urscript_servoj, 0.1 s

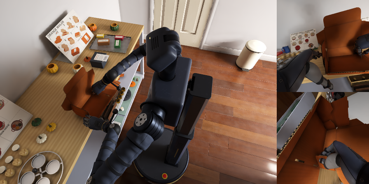R joints 50 41 -76 106 27 -47 -1, 555 -98 885, 47 -21 -86, 40 92 0, 0, tips 15 42 123, 21 54 126, 4 52 124, -13 49 121, -27 48 109. L joints 50 57 -99 130 -28 -65 127, 456 128 930, 46 -41 -79, -89 -20 -42, 96, tips 15 12 123, 21 -104 125, 5 -106 125, -12 -107 122, -28 -104 102. Torso joints 759. Base. Camera -7 539 1951, 20 -55 -81, -95 -30 -3
servoj([0.8801, 0.7085, -1.3313, 1.8442, 0.4798, -0.8228, -0.0127]) # right
rq_move(255) # right
set_thumb([0.015, 0.042, 0.123]) # right
set_index([0.021, 0.054, 0.126]) # right
set_middle([0.004, 0.052, 0.124]) # right
set_ring([-0.013, 0.049, 0.121]) # right
set_little([-0.027, 0.048, 0.109]) # right
servoj([0.8716, 0.9943, -1.7273, 2.2763, -0.4920, -1.1327, 2.2169]) # left
rq_move(0) # left
set_thumb([0.015, 0.012, 0.123]) # left
set_index([0.021, -0.104, 0.125]) # left
set_middle([0.005, -0.106, 0.125]) # left
set_ring([-0.012, -0.107, 0.122]) # left
set_little([-0.028, -0.104, 0.102]) # left
set_torso([0.759])
set_base([0.000, 0.000, 0.0000])

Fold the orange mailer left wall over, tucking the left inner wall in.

servoj([0.8542, 0.7004, -1.3363, 1.8100, 0.4579, -0.7883, -0.0133]) # right
set_thumb([0.021, 0.080, 0.101]) # right
set_index([0.019, 0.028, 0.113]) # right
set_middle([0.005, 0.043, 0.119]) # right
set_ring([-0.012, 0.044, 0.119]) # right
servoj([0.8562, 0.9225, -1.7027, 2.2746, -0.4252, -1.2453, 2.2043]) # left
set_index([0.023, -0.109, 0.123]) # left
set_little([-0.029, -0.105, 0.102]) # left
set_base([0.000, 0.000, -0.0003])
